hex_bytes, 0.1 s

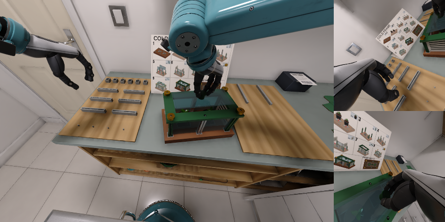R 124 245 300, 0 100 1, 88 0 48, 20, tips 15 29 124, 24 65 126, 7 64 125. L -273 205 308, 1 100 1, -39 1 -92, 33, tips 15 -23 124, 24 -71 126, 7 -71 125. Base. Head 6 49. Camera 1255, 0 75 66, 100 0 0

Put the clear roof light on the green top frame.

7FF7FF816800800800F16800800800800800800800800800800800800800800800A67800800800800800800800800800800800800800800
